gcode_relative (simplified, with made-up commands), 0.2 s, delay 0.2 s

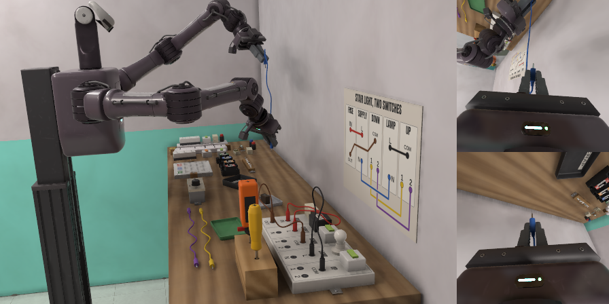R 660 -18 188, 43 50 -75, -64 76 14, 11. L 650 41 484, 37 -65 -67, 87 50 -1, 10. Base. Camera 295 -1588 546, 13 96 -23, 99 -14 -5

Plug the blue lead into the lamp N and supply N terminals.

T1 G91 G1 X-0.2 Y-1.7 Z0.2 A0.0 B0.0 C0.0 S0.1
T2 G91 G1 X-0.4 Y-2.2 Z0.2 A0.0 B0.0 C0.0 S0.0
M100 (base) -1.6 -34.7 -0.1
